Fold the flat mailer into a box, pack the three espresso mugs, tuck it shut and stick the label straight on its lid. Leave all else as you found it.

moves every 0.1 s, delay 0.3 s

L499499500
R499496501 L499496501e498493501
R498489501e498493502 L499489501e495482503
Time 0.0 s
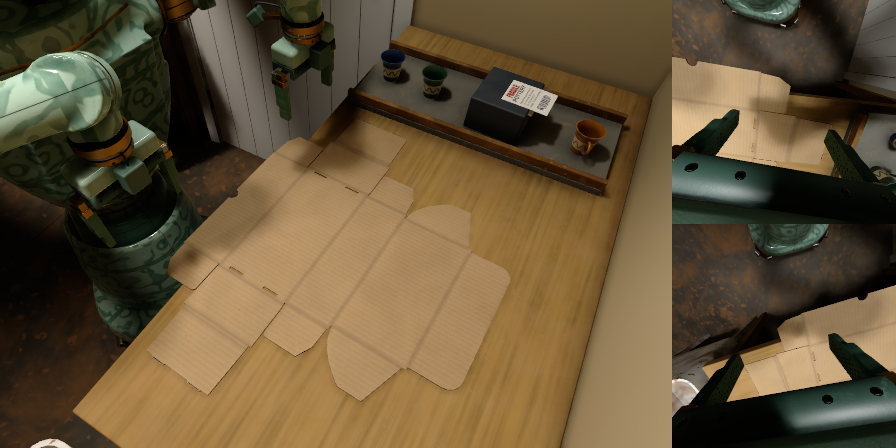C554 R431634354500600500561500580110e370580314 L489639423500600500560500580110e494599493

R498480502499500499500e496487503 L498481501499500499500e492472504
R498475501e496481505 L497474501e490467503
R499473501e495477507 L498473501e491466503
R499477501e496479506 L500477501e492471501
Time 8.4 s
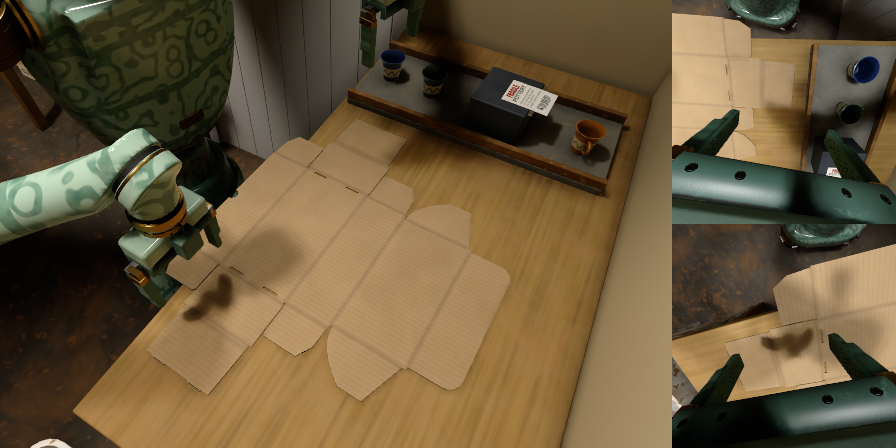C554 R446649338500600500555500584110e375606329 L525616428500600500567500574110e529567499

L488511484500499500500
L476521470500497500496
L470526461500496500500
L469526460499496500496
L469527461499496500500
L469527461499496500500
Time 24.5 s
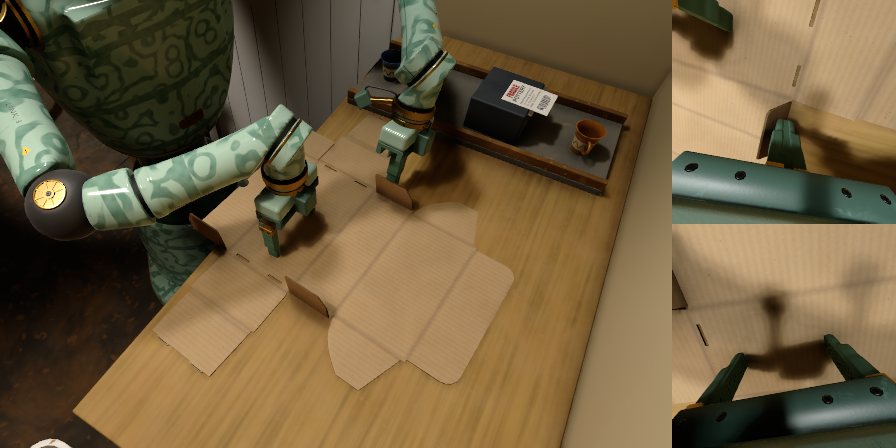C554 R483666369501600500552499585099e414617344 L525660386488598483555521581000e528595466

L494512492508500494500
L498504498
L500485502
L498468506
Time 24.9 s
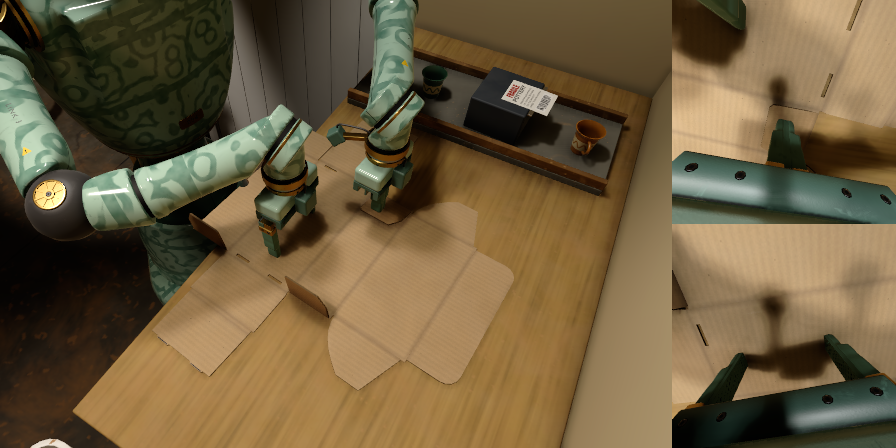C554 R483666369501600500552499585100e414617344 L521665379500600500556500583000e519595450

L489467517e511473518
L477482528
L472496536
L473504540
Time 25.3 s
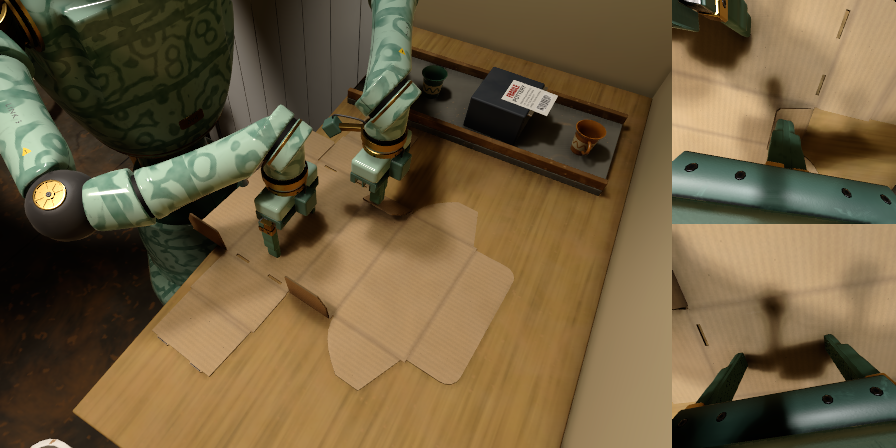C554 R483666369501600500552499585099e414617344 L519656382500600499557500582000e521588453

L479506544
L486506547
L490506549
L491506549
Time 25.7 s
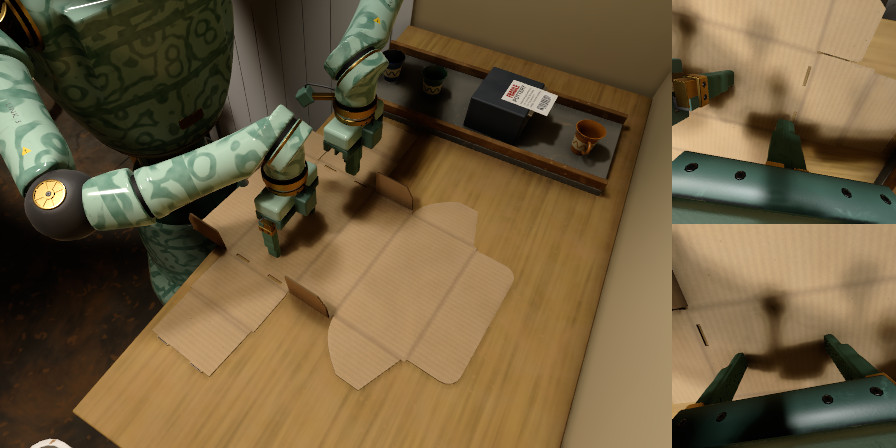C554 R483666369501600500552499585099e414617344 L508656398501600499557500582000e527583466

L490506550501500500500
L490507548
L488514543
L486521535
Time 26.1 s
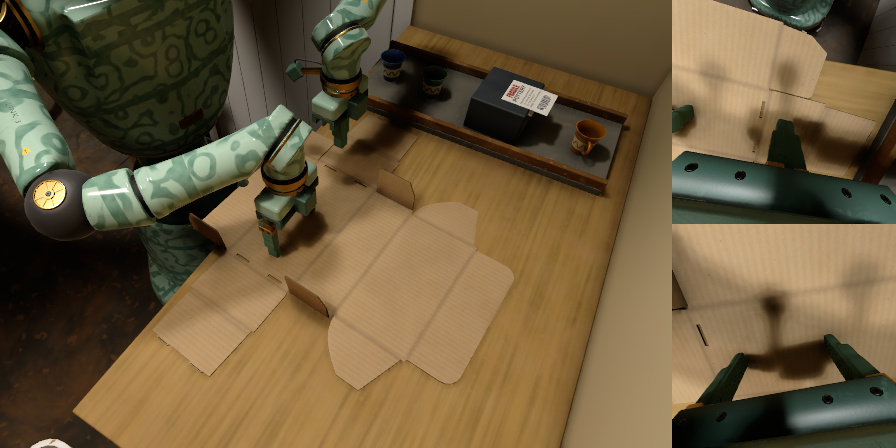C554 R483666369501600500552499585099e414617344 L503658419500600499557500582000e531583482

L490523521
L496520507
L500513500
hold
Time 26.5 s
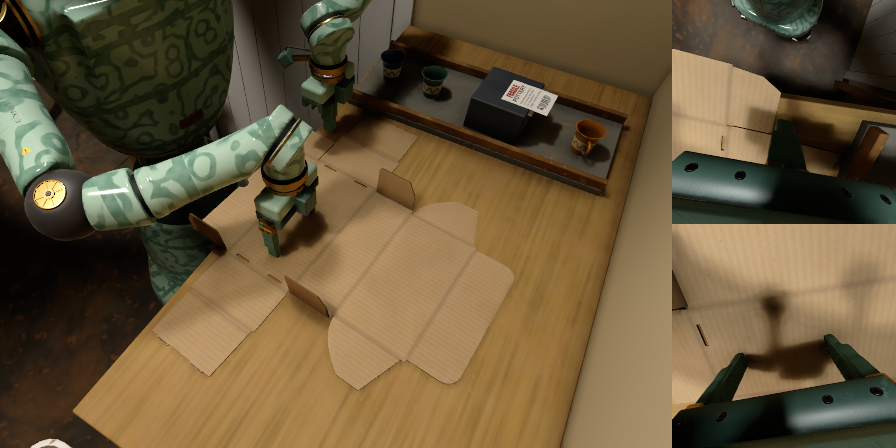C554 R483666369501600500552499585099e414617344 L498665433500600500557500582000e533587491

hold
L499503497500501500500
L498502495500503500500
L496502491
